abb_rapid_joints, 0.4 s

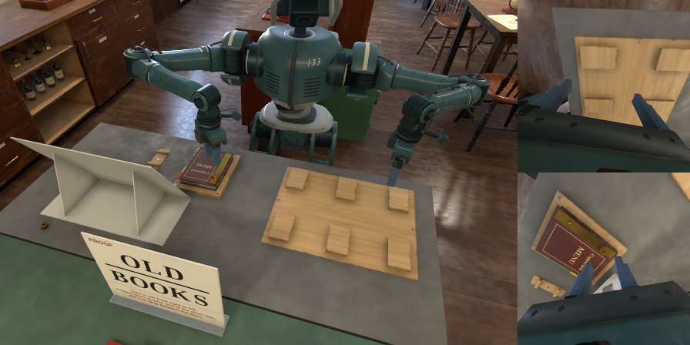R joints 102 55 -99 123 -83 87 109, 374 -203 119, 0 0 -100, 66 75 0, 40. L joints 82 84 -71 127 96 -100 -62, 330 349 139, -1 0 -100, 97 -26 -1, 110. Torso joints 347. Base. Camera 1170 125 820, -72 -16 -67, -23 97 1
T_ROB_R: MoveAbsJ [102.5,55.1,-98.7,123.2,-83.3,87.5,109.0], vmax, fine, tool0;
T_ROB_R: g_MoveTo 40.2;
T_ROB_L: MoveAbsJ [82.1,84.0,-71.4,126.6,96.1,-99.7,-62.1], vmax, fine, tool0;
T_ROB_L: g_MoveTo 109.6;
Set_torso [347.4];
Set_base [0.0,0.0,0.0];

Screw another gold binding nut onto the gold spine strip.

T_ROB_R: MoveAbsJ [102.6,55.1,-98.5,123.0,-82.9,87.7,108.8], vmax, fine, tool0;
T_ROB_L: MoveAbsJ [82.2,84.0,-71.4,126.6,96.1,-99.7,-62.1], vmax, fine, tool0;
Set_base [-0.1,-1.2,0.1];
